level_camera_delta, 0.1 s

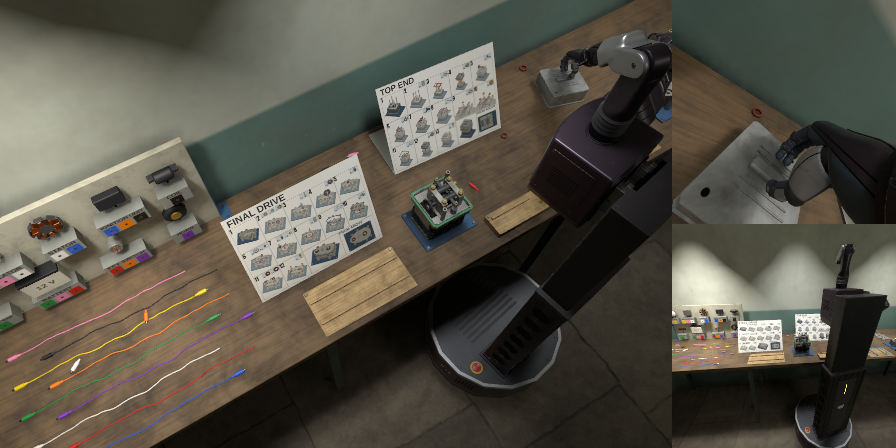R 736 1316 1288, 0 100 0, -21 0 98, 26, tips 13 20 104, 20 59 105, 5 59 105, -8 34 56, -18 33 50. Base. Camera 1407, -5 88 48, 100 5 0

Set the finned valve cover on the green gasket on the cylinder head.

R502516500500500500501t500500500i500500500m500501500r499500500l500500500 B500500500
